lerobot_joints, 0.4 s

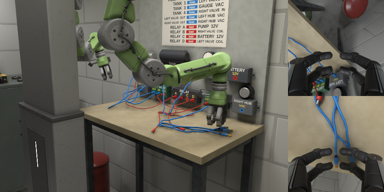R joints 21 -16 47 69 137 124 100, 434 -334 40, 0 1 -100, 96 27 0, 14, tips 18 -15 131, 18 15 130, -18 15 131, -18 -15 131. L joints 42 5 48 54 65 -131 -121, 489 468 134, 22 -19 -96, 65 76 0, 14, tips 19 15 130, 18 -15 130, -18 -15 130, -18 15 130. Torso joints 826. Base. Camera -517 -888 395, 68 70 -21, 72 -70 0
{"right_j1.pos": 21.4, "right_j2.pos": -15.9, "right_j3.pos": 47.2, "right_j4.pos": 68.5, "right_j5.pos": 137.0, "right_j6.pos": 124.3, "right_j7.pos": 99.8, "right_grip.pos": 11, "right_thumb_x.pos": 18.3, "right_thumb_y.pos": -14.9, "right_thumb_z.pos": 130.7, "right_index_x.pos": 18.4, "right_index_y.pos": 15.4, "right_index_z.pos": 130.3, "right_middle_x.pos": -18.4, "right_middle_y.pos": 15.2, "right_middle_z.pos": 130.5, "right_ring_x.pos": -18.4, "right_ring_y.pos": -15.2, "right_ring_z.pos": 130.8, "left_j1.pos": 42.1, "left_j2.pos": 5.3, "left_j3.pos": 47.7, "left_j4.pos": 53.7, "left_j5.pos": 64.8, "left_j6.pos": -130.6, "left_j7.pos": -120.6, "left_grip.pos": 11, "left_thumb_x.pos": 18.8, "left_thumb_y.pos": 14.9, "left_thumb_z.pos": 130.5, "left_index_x.pos": 18.4, "left_index_y.pos": -15.5, "left_index_z.pos": 130.5, "left_middle_x.pos": -18.4, "left_middle_y.pos": -14.7, "left_middle_z.pos": 130.4, "left_ring_x.pos": -18.4, "left_ring_y.pos": 15.3, "left_ring_z.pos": 130.5, "t1.pos": 826.0, "forward.pos": 0.0, "left.pos": 0.0, "turn_left.pos": 0.0}

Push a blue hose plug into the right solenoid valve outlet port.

{"right_j1.pos": 21.5, "right_j2.pos": -16.0, "right_j3.pos": 47.0, "right_j4.pos": 68.6, "right_j5.pos": 137.1, "right_j6.pos": 123.8, "right_j7.pos": 99.6, "right_grip.pos": 11, "right_thumb_x.pos": 18.3, "right_thumb_y.pos": -15.5, "right_thumb_z.pos": 130.1, "right_index_x.pos": 18.4, "right_index_y.pos": 15.3, "right_index_z.pos": 130.4, "right_middle_x.pos": -18.4, "right_middle_y.pos": 15.9, "right_middle_z.pos": 131.0, "right_ring_x.pos": -18.4, "right_ring_y.pos": -15.4, "right_ring_z.pos": 131.1, "left_j1.pos": 42.2, "left_j2.pos": 5.2, "left_j3.pos": 47.8, "left_j4.pos": 53.7, "left_j5.pos": 64.8, "left_j6.pos": -130.6, "left_j7.pos": -120.5, "left_grip.pos": 11, "left_thumb_x.pos": 18.8, "left_thumb_y.pos": 14.8, "left_thumb_z.pos": 130.5, "left_index_x.pos": 18.4, "left_index_y.pos": -15.4, "left_index_z.pos": 130.5, "left_middle_x.pos": -18.4, "left_middle_y.pos": -15.0, "left_middle_z.pos": 130.6, "left_ring_x.pos": -18.4, "left_ring_y.pos": 15.1, "left_ring_z.pos": 130.3, "t1.pos": 826.0, "forward.pos": 0.2, "left.pos": 0.0, "turn_left.pos": 0.0}
